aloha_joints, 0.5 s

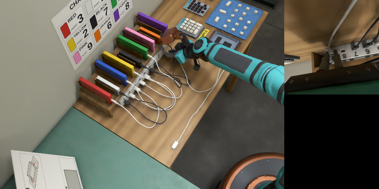R joints 28 7 113 56 23 -70, 777 -300 38, 76 -4 -65, 6 100 1, 15. Camera 380 472 1199, 30 -39 -87, -86 -51 -6
[0.488, 0.127, 1.971, 0.974, 0.395, -1.221, 0.14]

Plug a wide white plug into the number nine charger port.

[0.478, 0.138, 1.952, 0.913, 0.390, -1.164, 0.00]
